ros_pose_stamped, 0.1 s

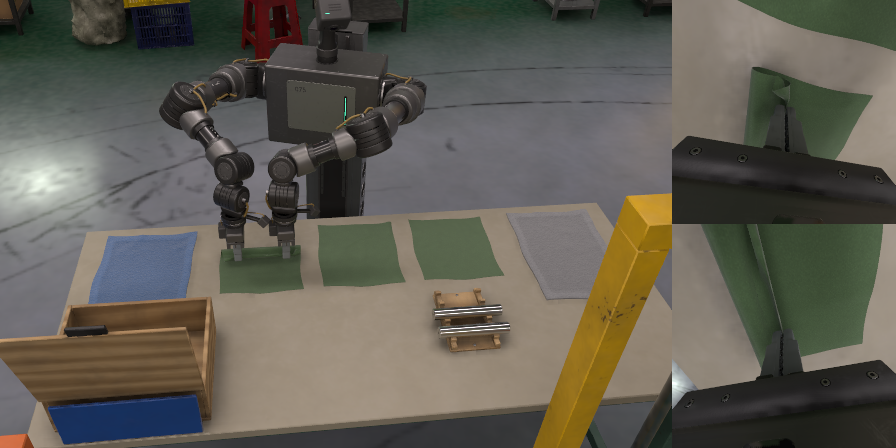R 579 -135 36, 0 1 -100, 95 32 1, 2. L 536 -6 35, 0 0 -100, 95 32 0, 2. Base. Camera 1856 409 1259, -76 -16 -63, -21 98 1
right_pose: {position: {x: 0.5791, y: -0.1349, z: 0.0364}, orientation: {x: 0.583, y: 0.812, z: 0.003, w: 0.000}}
right_gripper: {position: 0.0018}
left_pose: {position: {x: 0.5364, y: -0.0056, z: 0.0352}, orientation: {x: 0.581, y: 0.814, z: 0.000, w: 0.001}}
left_gripper: {position: 0.0018}
base: {forward: 0.0000, left: 0.0000, turn_left: 0.000}

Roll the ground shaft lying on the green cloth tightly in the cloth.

right_pose: {position: {x: 0.5841, y: -0.1335, z: 0.0362}, orientation: {x: 0.583, y: 0.812, z: 0.003, w: 0.001}}
right_gripper: {position: 0.0218}
left_pose: {position: {x: 0.5417, y: -0.0033, z: 0.0350}, orientation: {x: 0.581, y: 0.814, z: 0.001, w: 0.001}}
left_gripper: {position: 0.0218}
base: {forward: -0.0001, left: 0.0000, turn_left: 0.000}
